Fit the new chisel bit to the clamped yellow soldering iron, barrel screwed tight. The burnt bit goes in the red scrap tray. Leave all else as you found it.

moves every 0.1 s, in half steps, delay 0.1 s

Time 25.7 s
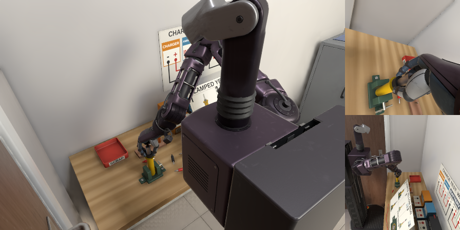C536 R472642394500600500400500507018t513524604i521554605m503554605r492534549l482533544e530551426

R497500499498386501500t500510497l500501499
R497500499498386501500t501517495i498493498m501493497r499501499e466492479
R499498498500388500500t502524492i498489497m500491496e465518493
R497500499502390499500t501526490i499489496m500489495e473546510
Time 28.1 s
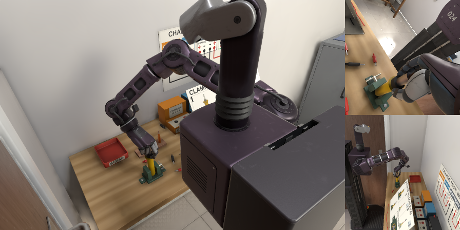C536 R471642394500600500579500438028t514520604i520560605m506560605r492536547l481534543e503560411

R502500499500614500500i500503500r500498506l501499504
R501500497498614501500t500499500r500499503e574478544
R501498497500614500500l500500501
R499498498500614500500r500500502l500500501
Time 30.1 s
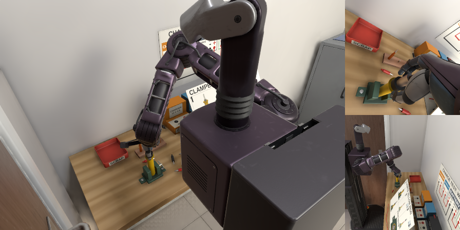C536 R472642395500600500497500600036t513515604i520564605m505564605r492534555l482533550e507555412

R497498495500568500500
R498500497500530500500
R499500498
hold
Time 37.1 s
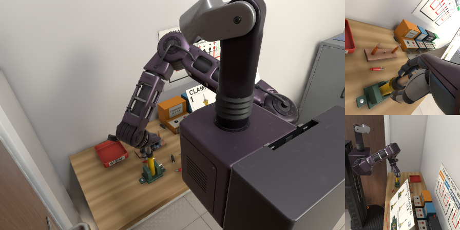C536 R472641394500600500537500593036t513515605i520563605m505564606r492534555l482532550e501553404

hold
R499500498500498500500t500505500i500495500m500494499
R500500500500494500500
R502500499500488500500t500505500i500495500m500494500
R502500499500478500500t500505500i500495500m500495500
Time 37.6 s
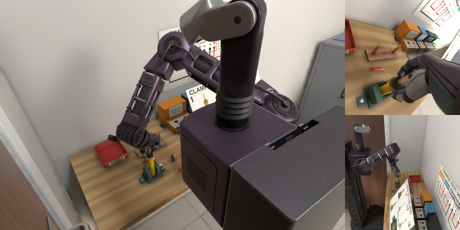C536 R472641394500600500534500594027t513519605i520559605m505559605r492534555l482532550e501553404

R499500498500446500500t500504500i500495500m500495500e518504526
R500498500500412500500t500501500i499500500m501500500e536514551
R502500499498394501500t501517495i499493498m500493497r500500499l500501499e553524571
R502500499498390501500t502532486i498486495m500486493r500500497l501500498e564524573
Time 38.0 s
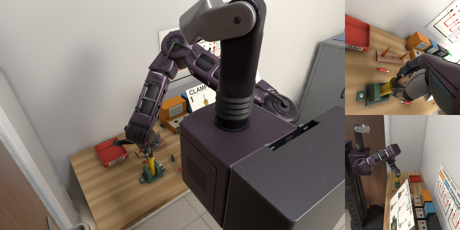C536 R472641394501600500500500600023t514521605i520556605m505556606r492534555l482532550e504554409

R499500498499390503500t503536482i498482493m499483492
R499498498501390502500t503533484l501500498
R499498498500390500500r500500498l501500498e575480538
R497498499500390500500t503530486i497483494m500484493r500500498
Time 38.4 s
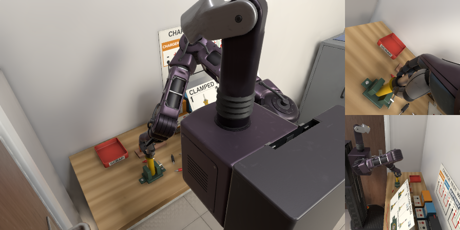C536 R472642394500600500423500564018t513524604i521555605m504555605r492534553l483533548e522555423

R499498498500390500500t502527489i497485495m501487495r500500498l500500498e567474522
R499498498498390501500t502524491i498488496m501489495r500500498l500500498
R499498498500390500500t501521493i499489497m500490496r500500498
R498498497500390500500t501519494i499490497m500491497r500500498l500500498
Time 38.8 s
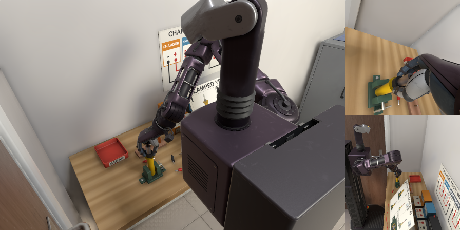C536 R472641394500600500400500501019t513523604i520555605m505555605r492534550l482533546e531551426

R498500497500390500500t501517495r500501498
R498498497500390500500t501516495i498492498m500493497l500501499e461496479
R498498497500390500500e467524497
R500500496499390498500m500494498r500501499e476552515
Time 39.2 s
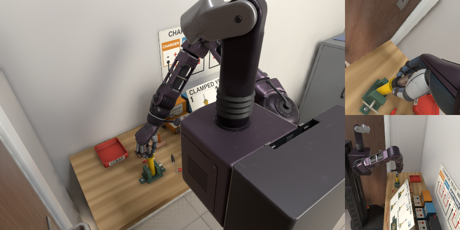C536 R472641394499600500428499430020t513522605i520555605m505554605r492535548l482533544e527546422

R500500496499390498500t501520493i499491497m500493497l500501499e475572520
R501500497501390497500t501522493i499490497m500491497e472586520
R501500497502390499500t501522492r499501499e463588509
R499500498502392499500t501523492i498489497m500490496l500501500
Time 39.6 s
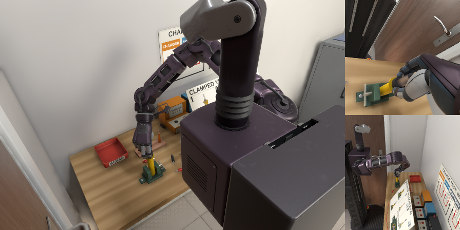C536 R472641394500600500508500400019t513523604i520555605m504555605r492535547l482534543e520563426

R499500498500392500500t502522492
R500500496500390500500e421486436
R500500496500390500500t502520493i499488496e410440400
R500498496502396499500e419428388
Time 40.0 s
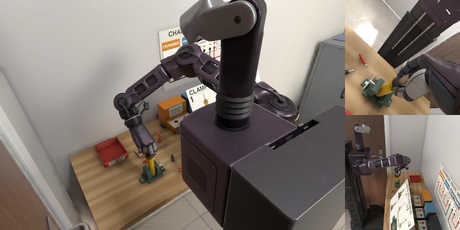C536 R472641394500600499575500434019t513523604i519556605m504555605r491536547l482535543e505562414

R501498497502434499500t501518495i499490497m501491497
R501500497500474500500t500516495i499491497m501493497e484484470
R502500499t499518494i498490497m500492497
Rt499513496i499493498m500494498
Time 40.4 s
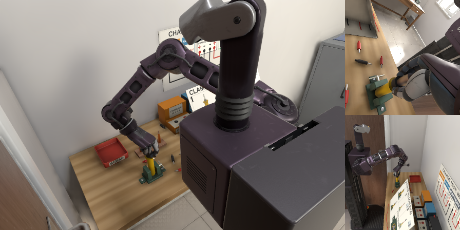C536 R472641394500600500595500468020t514523604i520555605m505555605r491536547l482535543e499557405

hold
Rt501515496
Rm500493497
Ri499492498
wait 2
R502500499500504500500t500508498i499496499m500497499
R502500499500516500500t499500500i499500500m500500501e512508519
R501500497500552500500t500498500i500502500m500502500e534528555
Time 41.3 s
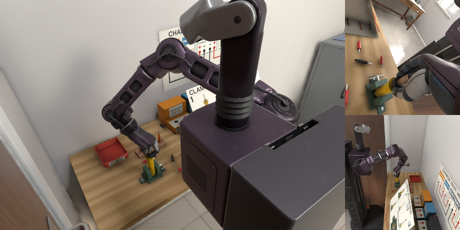C536 R472641394500600500594500467020t513522604i521555605m505555605r491536547l482535543e499557404

R501500497500588500500t500496500i500505500m500504500e560546585
R503500501500608500500t501493500i500508500m500508500r500500501l500500501e578548593
R503500501500612500500m500507500r501497503l501498504e583528578
R502500499500612500500t500497500r500499504l500499503
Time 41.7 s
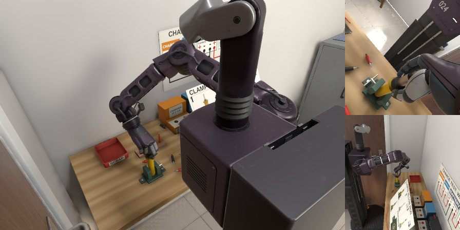C536 R472641394500600500558500418033t513516605i520562605m505561606r491536547l481535543e514565422

R500498496500612500500i500501500r500498504l501498504
R498498497500612500500r500500505l500499503
R499498498500612500500t500501500l501499503
R501500497499612503500
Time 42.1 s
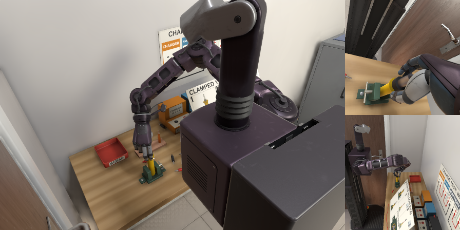C536 R472641394501600500483500401037t513514605i520564605m505564605r492534553l482533548e527559428

R501498497501612502500r500500502l500500501
R501498497500612500500l500500501
R498498497500612500500
R498500497501612502500
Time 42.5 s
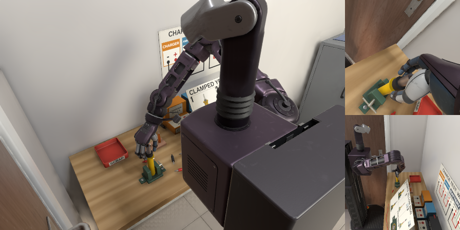C536 R472641394501600499418500442036t513515605i520564605m505564605r492534556l482533550e529546423

R497500499501610502500e463466459
R498500501503610501500e472500485
R501500502502610499500e477534509
R504502500501610497500e475566525
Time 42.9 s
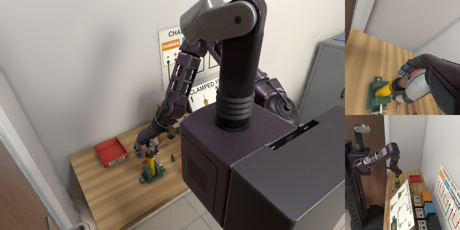C536 R471641394499600499400499507036t513515605i520564605m505564605r492534556l482533550e524543418

R503502498501610497500e463578520
R501502497501610497500
R498500497502610499500e430536466
R497500495502610499500e425500438
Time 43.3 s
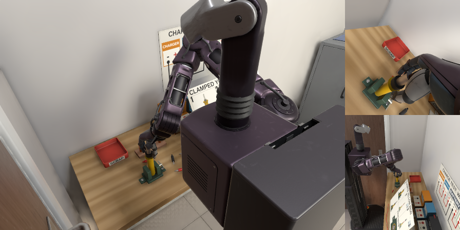C536 R472641395500600499442500582036t513515605i520564605m505564605r492534556l482533550e514556419

R499500494502610499500e430478424
R497500495500612500500e442476425
R497500495500606500500e456486440
R497500495500568500500
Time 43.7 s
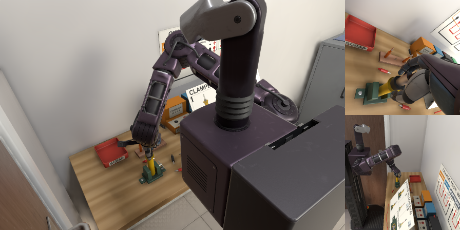C536 R473641394500600500507500600036t513515605i520564605m505564605r492534556l482533550e504553408

R498500497500526500500
R499500498
hold
hold
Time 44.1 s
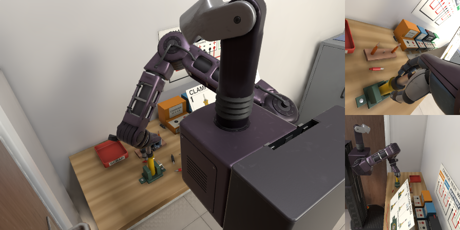C536 R472641394500600500537500593036t513515605i520564605m505564605r492534556l482533550e501553404

hold
R499500498500498500500t500505500i500495500m500495500
R499500498500494500500
R500500500500488500500t500505500i500495500m500495500
R500500500500478500500t500505500i500495500m500495500
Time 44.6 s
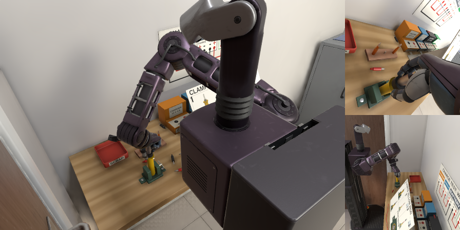C536 R472641394500600500533500595027t513519605i520559605m505559605r492534556l482533550e501553404

R500500500500442500500i500495500m500495500e520504528
R502500499500406500500t500501500i500499500m500499500e538514554
R502500499498388501500t501515496i499494498m500493497r500500499l500500499e557524573
R501500497500384500500t502529488i498487495m499487494r500500497l500500498e567516571
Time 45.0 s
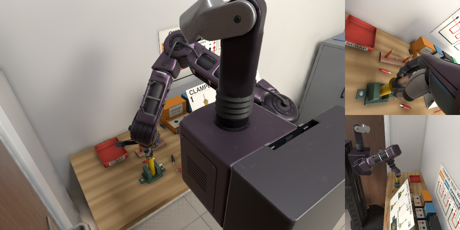C536 R472641394500600500488500599023t514521605i520556605m505556606r492534556l482533550e505554409

R499498498500382500500t503536482i497483493m499484492l501500498
R500498500500382500500t502533484i498484494l501500498
R500498500499382503500i498484494m500484493r500500498l501501498
R500498500499382503500t501530486i498484495r500500498e583480536
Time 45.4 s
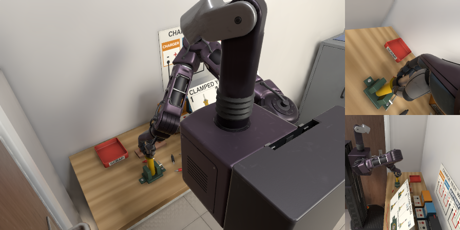C536 R472642394500600500413500550018t515524604i520554605m505555605r492534553l483533547e524555425

R500498500500380500500t500527489i498487496m500486495r500500498l500500498
R497498499500380500500t499523491i498489497m499488496r500500498l500500498
R497498499500382500500t498519493i498491497m499490496r500500498
R497498499500382500500t498516495i499493498m500492497r500500498l500500498
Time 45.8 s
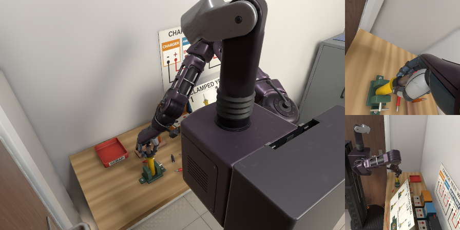C536 R472641394500600500402500479018t514524604i520554605m505555605r492534550l482533545e532550426

R497498499500382500500t498513496i499494498m500493497r500501498e458486474
R496496498498382501500i499495499m500494498l500501499e464518491
R499498498499382498500t499514496i499497499m500495498l500501499e471548511
R499498498502380499500t500518495i499495499m500493498r499501499e471572518
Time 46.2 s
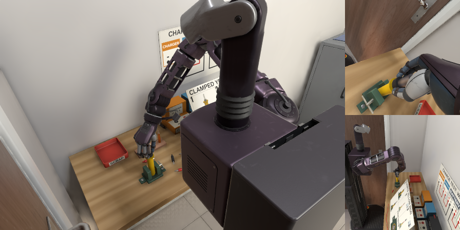C536 R472641394499600499460499408020t513522604i520554605m505555605r492535548l482534544e525550423

R497498499502382499500t500521493i499493498m500492497l500501499e468584517
R497498499502382499500t501523492i499492497m500490496e455584504
R496498498502384499500t500522493r500501499
R498498497502384499500t500520493
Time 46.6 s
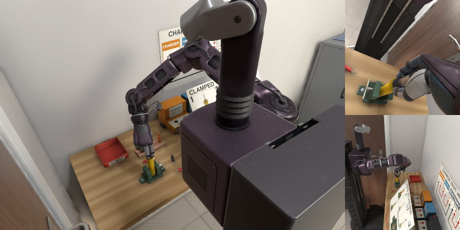C536 R472641394499600500540500408019t513523604i520554605m505556605r491535547l482535543e516565424

R497498495502382499500i499492498e414474421
R497498495502388499500e411438393
R497498495502428499500e439448416
R500498496
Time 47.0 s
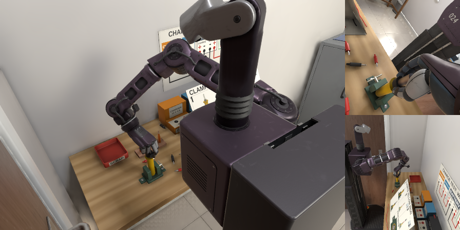C536 R472641394500600500590500457019t514523604i520555605m505555605r491536547l482535543e502558408

R501498497500494500500t499519494m499491497
Rt499518494i499493498
R500498496500500500500t498512497i499496499m500494498
R500498496500504500500t499506499i500498500m500497499
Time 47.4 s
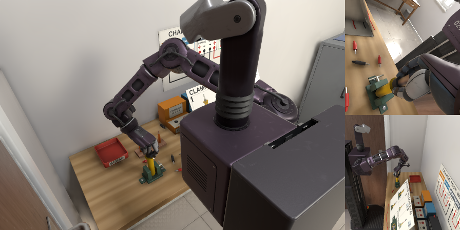C536 R472641395500600500591500459019t513523604i520554605m505555605r491536547l482535543e501558407

R500498496500510500500t500501500i500499500m501500500
R500498496500534500500t500498500i500502500m500502500e521514530
R500500496500570500500t500497500i500504500m500504500e548536567
R501500497500598500500t500493499i499508499m500508499r500500501l500500501e570544584
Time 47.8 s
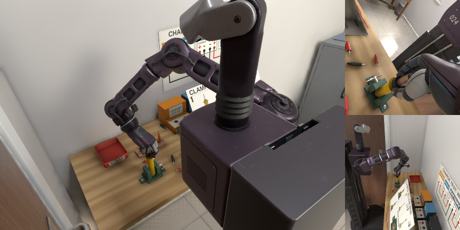C536 R472641394500600500583500445024t513521605i521556606m505557606r491536547l482535543e502559409

R501500502500608500500t500493500i499508500m500506500r500497503l501497503
R503500501500610500500t500496500i500505500r500498505l500498504e578504558
R501498497500610500500r500499503
R501498497498610501500r500500502l500500502
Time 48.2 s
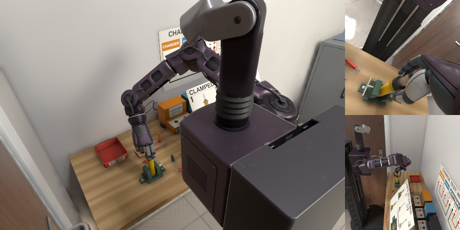C536 R472641394500600501514500401037t513514605i520564605m505564605r492534551l482533546e521563426

R499498498500608500500r500500502l500501503
R499500498500608500500
R501498497501610502500r500500502l501500501
R501498497501608502500r500500502l501500501
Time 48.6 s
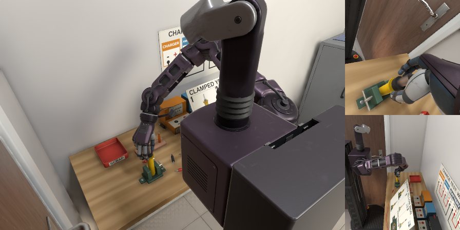C536 R472641394501600500442500419037t513515605i520564605m505564605r492534553l482534549e531554427

R499498498500610500500
R499500498500610500500r500500502l500500501
R499500498501608502500l500499501e465460458
R498500501501608502500e470492478
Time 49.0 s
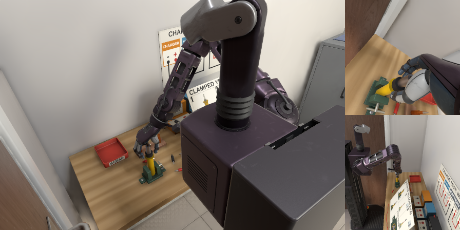C536 R472641394500600499404500473037t513515605i520564605m505564605r492534555l482533550e528544421

R499500503502610499500e476526503
R500502500502608499500e476558522
R503502498501608497500e468576524
R502502496501608497500
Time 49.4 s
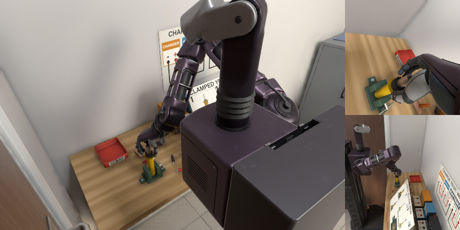C536 R472641394499600499417500556037t513515605i520564605m505564605r492534556l482533550e521551421

R498500497501608497500
R497500495502608499500e429512450
R497500495502608499500e429488431
R497500495502608499500e438476426
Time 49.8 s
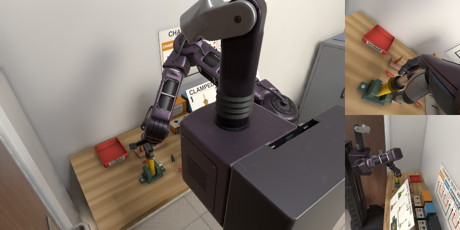C536 R472641395500600500479500598037t513515605i520564605m505564605r492534556l482533550e508555413

R497500495500610500500e449480433
R495500496500586500500e466490453
R496498498500546500500
hold
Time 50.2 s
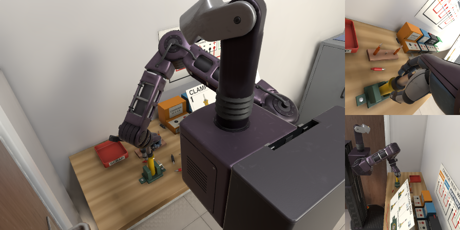C536 R472641394500600500536500593037t513515605i520564605m505564605r492534556l482533550e501552404

hold
hold
R499500498500498500500t500506500i500494500m500494500
R499500498500494500500t500503500i500497500m500497500
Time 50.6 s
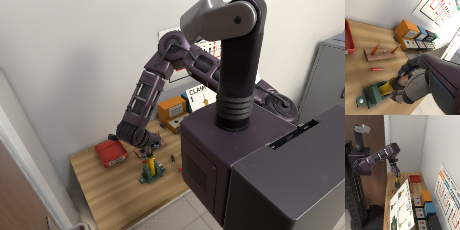C536 R472641394500600500536500593035t513516605i520563605m505563606r492534556l482533550e501552404

R499500498500488500500t500508499i499496500m500496499r500500499l500500499
R499500498500478500500t499505500i500495500m500494500r500501500l501500500e506502510
R500500500500446500500i500495500m500495500r500501500e520504528
R502500499500412500500t500498500i500495500m500495500r500500501e536512551
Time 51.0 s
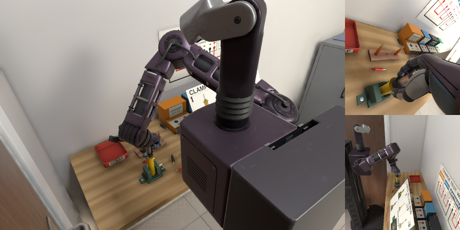C536 R472641394501600500518500598023t513521605i520557605m505557606r492534555l483533550e502553406

R502500499500392500500t500503499i500499499m500499499e552522569
R499500498498388501500t501510498i499496499m500497499r500500499l500500499e564524573
R498500497499390503500t501516496i499493498m500494497r500500497l500500498
R500498496499390503500t501516495i499492498m500493497e582506560
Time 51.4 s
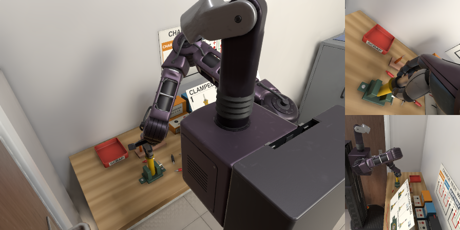C536 R472641394501600499453501588021t513522604i520556605m505555605r492534555l483533550e511556416

R498498497500388500500t501516495i499491498m500492497r500500498l501500498
R499498498500390500500r500500498l501500498
R499498498501388502500t502515496r500500498
R498498497500390500500r500500498l500500498e548466506
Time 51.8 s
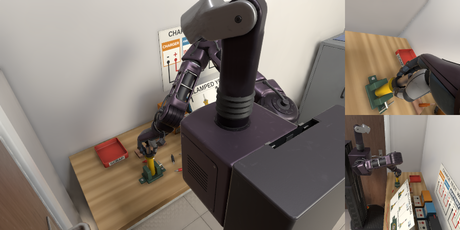C536 R472641394500600500402500520020t513523604i520556605m505555605r492534552l483533547e531555428

R498498497500388500500
R498498497498390501500r500500498l500500498
R500498496498390501500
R500496496498390501500e450484468
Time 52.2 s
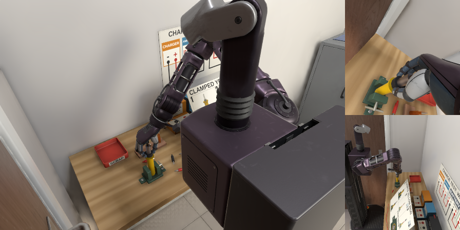C536 R472641394499600500416500445020t513522604i520555605m505554605r492534550l483533545e529546422

R499496494500388500500t501516495r500501498l500501499e460516489
R501498494501388497500e471548511
R502498496501390497500e474566518
R501498497499390498500e472580520
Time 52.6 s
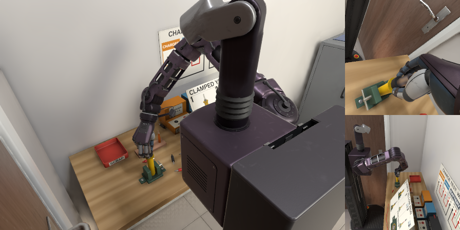C536 R472641394500600500480500402020t513522604i520555605m505554605r492534548l482534544e522553423

R501498497500390500500r499501499l500501499e467582511
R501498497502390499500
R501498497502390499500e446540472
R501500497502398499500e434502449
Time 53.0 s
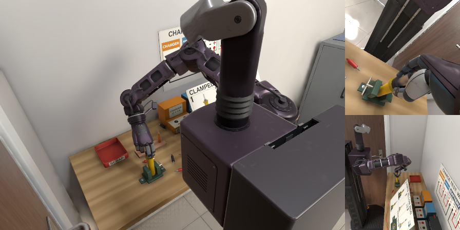C536 R472641394500600500555500416020t512523604i520556606m505555605r491535547l482535543e513566422

R501500497500434500500e453478454
R501498497
hold
hold
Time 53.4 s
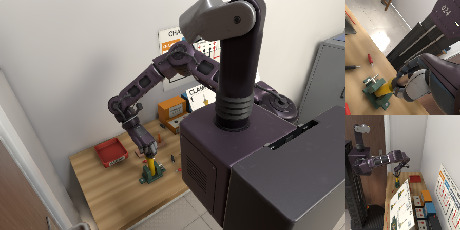C536 R472641394500600500577500436020t512523604i520556606m505555605r491535547l482535543e507563416

R501498497
R501494497
R501486497t503516495r500501499
R499476498e501474490
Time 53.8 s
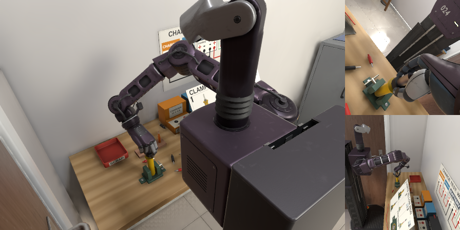C536 R472640394500600500576500435020t512523604i520556606m505555605r491535547l482535543e507563416

R499472498e498468485
R501474497e498468485
R501484497e499482491
hold
